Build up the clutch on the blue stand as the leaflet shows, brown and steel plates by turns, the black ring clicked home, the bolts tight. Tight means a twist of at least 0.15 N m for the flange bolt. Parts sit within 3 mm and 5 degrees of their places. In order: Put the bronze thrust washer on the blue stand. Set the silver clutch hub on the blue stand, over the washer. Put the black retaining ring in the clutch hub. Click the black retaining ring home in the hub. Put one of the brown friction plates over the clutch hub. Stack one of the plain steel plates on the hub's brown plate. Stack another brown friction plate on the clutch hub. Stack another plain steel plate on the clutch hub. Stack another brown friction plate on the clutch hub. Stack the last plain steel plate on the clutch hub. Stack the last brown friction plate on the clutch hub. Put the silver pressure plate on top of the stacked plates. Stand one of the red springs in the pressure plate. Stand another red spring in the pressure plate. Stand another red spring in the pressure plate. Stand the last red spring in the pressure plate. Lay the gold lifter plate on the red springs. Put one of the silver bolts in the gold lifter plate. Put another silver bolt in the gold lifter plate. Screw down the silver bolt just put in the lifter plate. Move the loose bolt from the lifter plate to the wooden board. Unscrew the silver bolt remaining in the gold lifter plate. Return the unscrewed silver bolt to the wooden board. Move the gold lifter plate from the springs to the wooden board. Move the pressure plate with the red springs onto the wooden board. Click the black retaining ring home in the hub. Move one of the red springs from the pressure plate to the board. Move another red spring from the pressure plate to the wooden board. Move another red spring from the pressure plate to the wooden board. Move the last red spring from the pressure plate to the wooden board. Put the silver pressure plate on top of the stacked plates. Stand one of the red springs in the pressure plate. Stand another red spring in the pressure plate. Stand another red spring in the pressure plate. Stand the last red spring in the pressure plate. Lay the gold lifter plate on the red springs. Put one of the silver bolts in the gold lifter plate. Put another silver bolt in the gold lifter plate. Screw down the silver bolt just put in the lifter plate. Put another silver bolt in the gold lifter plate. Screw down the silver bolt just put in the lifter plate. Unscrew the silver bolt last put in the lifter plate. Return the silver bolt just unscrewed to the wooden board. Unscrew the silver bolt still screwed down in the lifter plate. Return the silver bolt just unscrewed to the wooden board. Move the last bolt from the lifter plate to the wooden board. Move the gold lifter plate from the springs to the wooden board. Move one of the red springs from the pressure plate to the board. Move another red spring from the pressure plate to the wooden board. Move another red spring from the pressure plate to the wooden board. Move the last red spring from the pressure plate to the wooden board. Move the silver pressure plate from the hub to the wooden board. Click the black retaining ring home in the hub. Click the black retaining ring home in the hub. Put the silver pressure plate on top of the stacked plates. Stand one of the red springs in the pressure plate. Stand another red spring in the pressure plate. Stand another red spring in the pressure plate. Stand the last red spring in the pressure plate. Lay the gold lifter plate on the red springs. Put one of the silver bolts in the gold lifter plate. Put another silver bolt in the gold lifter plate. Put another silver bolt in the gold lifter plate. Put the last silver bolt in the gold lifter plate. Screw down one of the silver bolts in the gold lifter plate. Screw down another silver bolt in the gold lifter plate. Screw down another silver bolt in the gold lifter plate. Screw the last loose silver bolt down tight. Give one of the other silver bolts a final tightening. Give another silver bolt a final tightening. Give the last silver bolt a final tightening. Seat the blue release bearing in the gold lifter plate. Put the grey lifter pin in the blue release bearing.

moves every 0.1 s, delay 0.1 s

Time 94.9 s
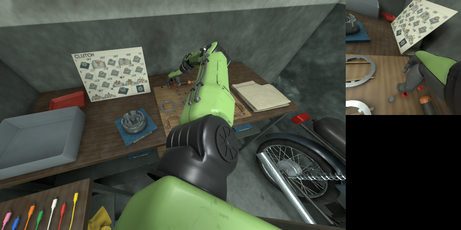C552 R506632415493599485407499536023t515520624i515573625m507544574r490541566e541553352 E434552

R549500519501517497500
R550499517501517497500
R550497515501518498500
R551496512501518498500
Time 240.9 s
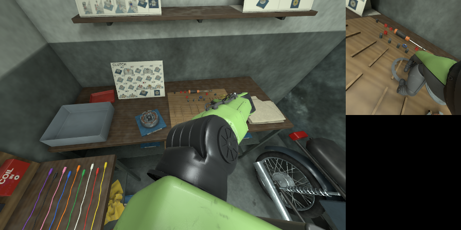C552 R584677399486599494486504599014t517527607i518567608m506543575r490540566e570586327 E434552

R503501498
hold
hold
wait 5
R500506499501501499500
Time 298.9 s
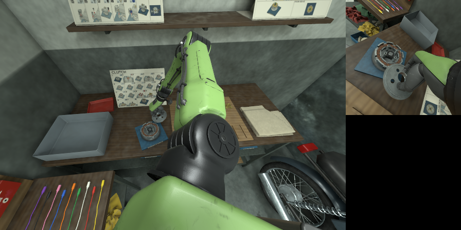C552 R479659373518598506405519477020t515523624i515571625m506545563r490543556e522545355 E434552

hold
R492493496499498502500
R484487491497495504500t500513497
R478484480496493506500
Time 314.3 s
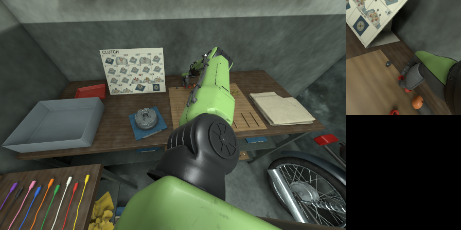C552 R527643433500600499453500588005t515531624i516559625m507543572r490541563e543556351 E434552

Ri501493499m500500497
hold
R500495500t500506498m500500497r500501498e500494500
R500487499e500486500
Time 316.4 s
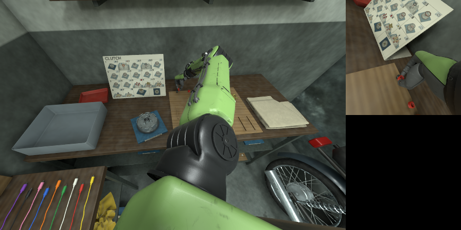C552 R514643425500600498427501569005t515532624i516560626m507544567r490542559e543555352 E434552

R473497481499481501500
R473496480500481501500
R474496480500482501500
R475496478499482501500
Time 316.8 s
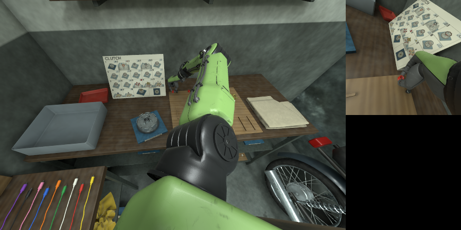C552 R502642417500600498411501546005t515532624i516560626m507544567r490542559e540553352 E434552

R475495477499481501500
R475495477500481501500
R475495477500482501500
R475494476499482500500
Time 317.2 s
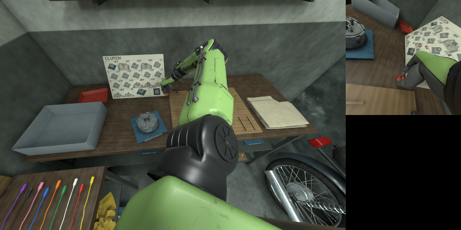C552 R491641408499600497402500519005t515532624i516560626m507544567r490542559e537550353 E434552

R476493475499481500500
R477493474499481501500
R477492474499481501500
R477492473500482501500
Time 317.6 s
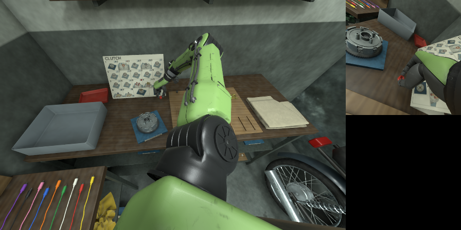C552 R480638397500600496400499491005t515532624i516559626m507544567r490542559e532546354 E434552

R478492472499482501500
R479491472499481501500
R480490472499481501500
R480491471499482501500
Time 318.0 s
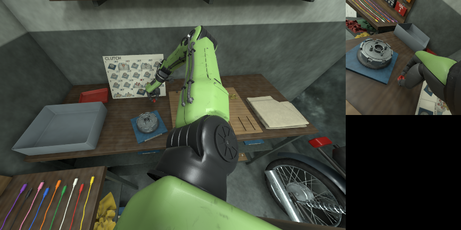C552 R471634385500600496407498464005t515532624i516559626m507544567r490542559e525541355 E434552

R482491470500482501500
R483492470500481501500
R485493470500481501500
R487494471500482500500
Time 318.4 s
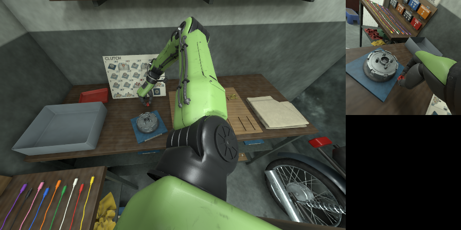C552 R463631373500600496421497439005t515532624i516559626m507544567r490542559e517536354 E434552

R489496471500482500500
R491499472501482500500
R493502475502483501500
R496504479502485501500
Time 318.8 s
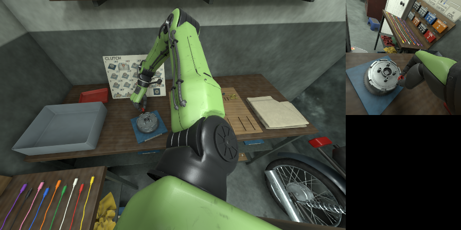C552 R458629360501600497440498420005t515532624i516559626m507544567r490542559e508531353 E434552

R499505485501488500500
R500505490501492500500
R500503494501495500500
R500502496
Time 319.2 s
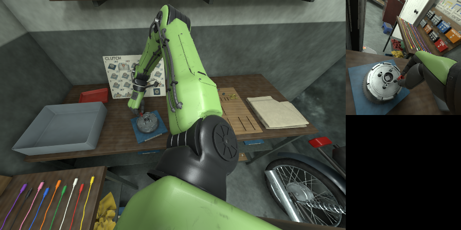C552 R456632353500600500456500410005t515532624i516559626m507544567r490542559e502529352 E434552

R500501498500499500500
hold
hold
hold
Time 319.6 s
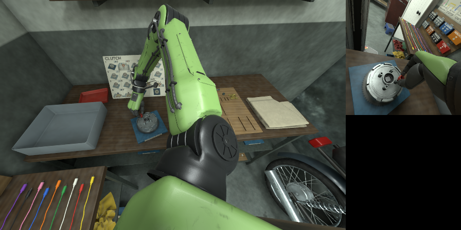C552 R456632352500600500459500409005t515532624i516559626m507544567r490542559e501529352 E434552

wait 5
R500501500
R500502500
R500503500
R499504500
R499504500
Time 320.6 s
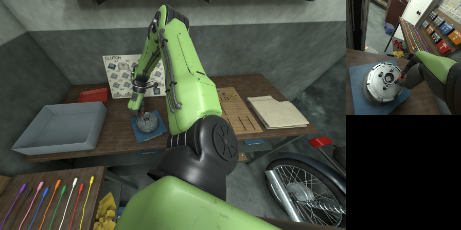C552 R456632353500600500458500409005t515532624i516559626m507544567r490542559e501529352 E434552

R500504500
R500504500
R500505499
R500504499e500504500
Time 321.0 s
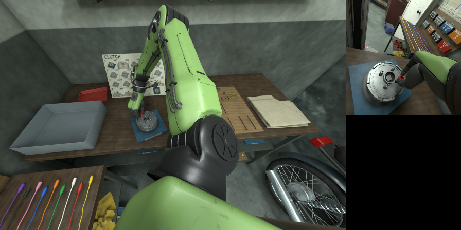C552 R456632353500600500458500409005t515532624i516559626m507544567r490542559e501529352 E434552

R500505500e500505500
R500505500e500505500
R499504500e500503500
R500504499e500504500
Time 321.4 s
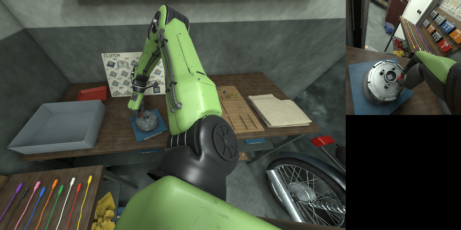C552 R456632353500600500458500409005t515532624i516559626m507544567r490542559e501529352 E434552

R500503499e500503500
R500503500e500503500
R499503500
Rt501505499i501495498
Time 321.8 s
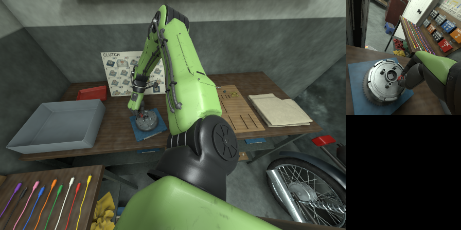C552 R456632353500600500459500409005t515531624i516559626m507544567r490542559e501529352 E434552

hold
hold
Rt500506499
hold
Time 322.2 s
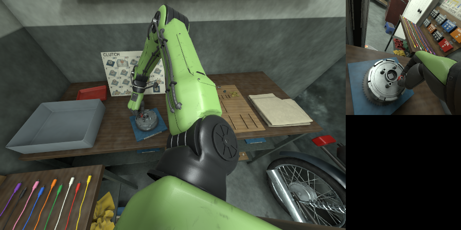C552 R456632353500600500458500409005t516531625i516559625m507544567r490542559e501529352 E434552

hold
Rt500504499i500497499
Rt500500499i500499500
Rt500498500i500501500
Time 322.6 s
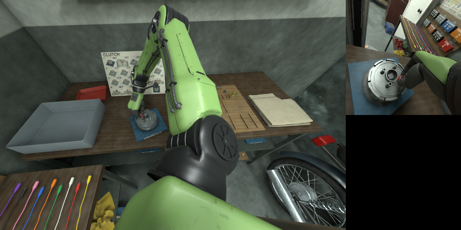C552 R456632353500600500458500409005t516531625i516559625m507544567r490542559e501529352 E434552

Rt500497500i500503500
Rt500496500i500504500
Rt500496500i500506500m500500502r500500501
Rt499499500i499505500m500499503r500499504
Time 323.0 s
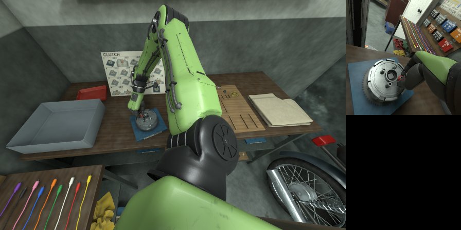C552 R456632353500600500458500409010t516528625i516561626m507544567r490542559e501529352 E434552

Rm500499504r500499505
Rm500499503r500499505
Rm500500502
Rm500500502
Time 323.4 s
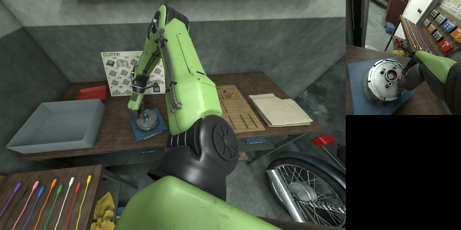C552 R456632353500600500458500409013t515526625i515566626m507543571r490540564e501529352 E434552

hold
Rm499501502
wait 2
R500494500498499500500m500501501
R500489500496500500500
R499488500496503500500m500500501
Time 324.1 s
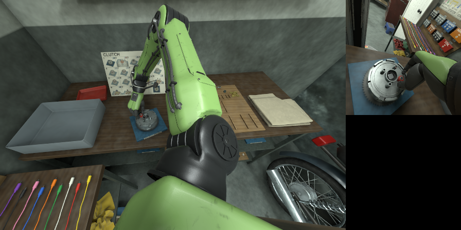C552 R456631353500600499459499409013t515527625i515567626m506543574r490540566e501529352 E434552

R499491502497508500500i500501500
R499494507498513500500
R498497514499517500500
R499499522501518500500
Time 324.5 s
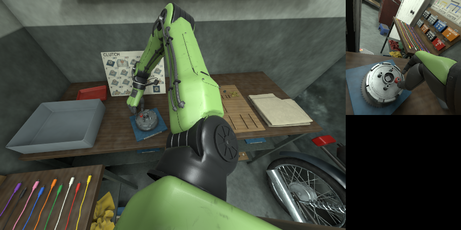C552 R456627354500600495449495414014t515527625i515568626m506543574r490540566e506529352 E434552

R500500529501518500500
R504501534501519500500
R509503536502519500500
R515505537501519499500
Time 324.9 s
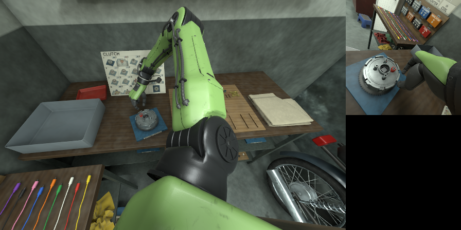C552 R456626366499600496427496431014t515527625i515568626m506543574r490540566e514531354 E434552

R520507537500519498500
R524508537499518498500
R527508536499518499500
R530508534499518499500
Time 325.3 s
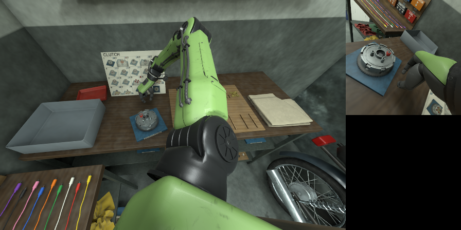C552 R465630382500600496411498455014t515527625i515568626m506543574r490540566e521537355 E434552

R532506533499519498500
R532504532499519498500
R531504531500519499500
R532503529500518499500
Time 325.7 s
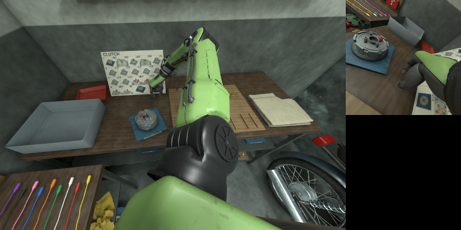C552 R478632396500600494402499481014t515527625i515568626m506543574r490540566e528544355 E434552

R533502528500518499500
R533501527500519498500
R533501525500519498500
R533501524500519498500
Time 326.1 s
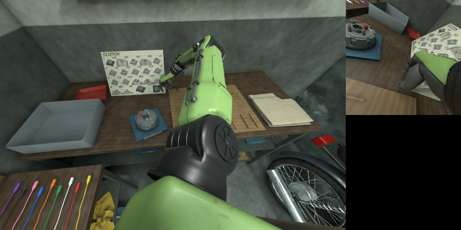C552 R493633409499600493400500509014t515527625i515568626m506543574r490540566e535548354 E434552

R533500522500519499500
R533499521500519499500
R534499520500518498500
R534498519500518498500
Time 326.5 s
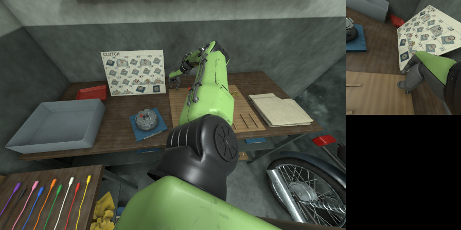C552 R507633418499600492407502537014t515527625i515568626m506543574r490540566e539552353 E434552

R534498518500519498500
R534497517500519499500
R533496516501518499500
R531497514501517498500
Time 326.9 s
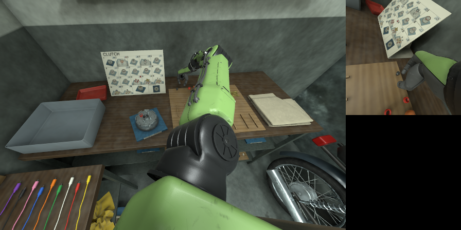C552 R522632426498600492421504561014t515527625i515568626m506543574r490540566e543555352 E434552

R527497512501516498500
R520497509501512499500
R514498505501508499500
R510499503500505499500
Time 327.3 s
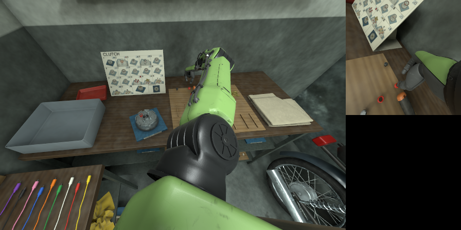C552 R534631432498600493437504578014t515527625i515568626m506543574r490540566e545556351 E434552

R506499502500503500500
hold
hold
hold
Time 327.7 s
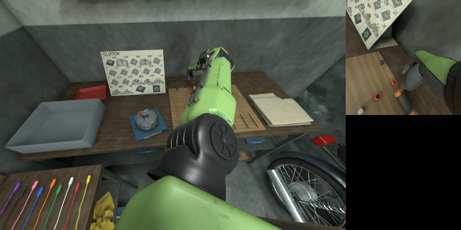C552 R537630433498600493441504581014t515527625i515568626m506543574r490540566e545557351 E434552

R499507500501503499500
R499514501502506499500
R499517501502508499500
R500518501502509499500
